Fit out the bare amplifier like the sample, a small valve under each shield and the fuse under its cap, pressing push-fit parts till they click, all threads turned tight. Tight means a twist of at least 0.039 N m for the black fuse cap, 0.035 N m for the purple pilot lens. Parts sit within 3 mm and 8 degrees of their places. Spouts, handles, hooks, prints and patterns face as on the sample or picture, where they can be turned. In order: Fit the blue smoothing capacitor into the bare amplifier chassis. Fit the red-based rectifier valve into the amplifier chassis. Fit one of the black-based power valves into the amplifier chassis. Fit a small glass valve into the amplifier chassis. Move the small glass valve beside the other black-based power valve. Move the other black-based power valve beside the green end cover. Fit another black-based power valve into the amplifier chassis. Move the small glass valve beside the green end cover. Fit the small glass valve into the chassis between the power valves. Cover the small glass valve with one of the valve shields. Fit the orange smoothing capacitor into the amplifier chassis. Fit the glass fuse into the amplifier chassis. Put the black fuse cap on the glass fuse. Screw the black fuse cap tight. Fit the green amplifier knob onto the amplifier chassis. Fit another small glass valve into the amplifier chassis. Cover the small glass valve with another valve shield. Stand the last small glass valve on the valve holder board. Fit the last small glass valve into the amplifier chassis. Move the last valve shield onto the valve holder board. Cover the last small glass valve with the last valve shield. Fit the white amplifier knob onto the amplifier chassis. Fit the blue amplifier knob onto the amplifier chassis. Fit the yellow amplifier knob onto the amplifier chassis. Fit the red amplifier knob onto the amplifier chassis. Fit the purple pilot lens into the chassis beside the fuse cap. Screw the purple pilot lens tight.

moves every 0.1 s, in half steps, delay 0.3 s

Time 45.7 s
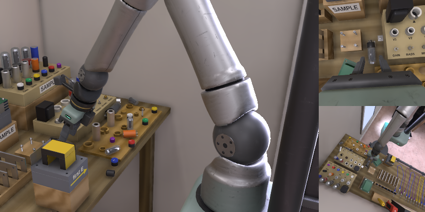C526 R437656507461591515536500593042e506530472

R500524500
R500520500
R500514500
R498508499
hold
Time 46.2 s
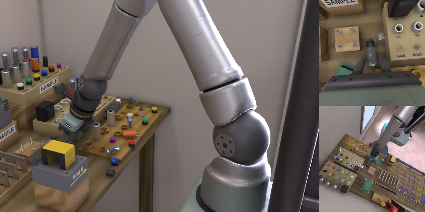C526 R436663507461591516537500593042e502534476

R500500500500500500460
R500500500500500500460
R500500500500500500464
hold
R500494500
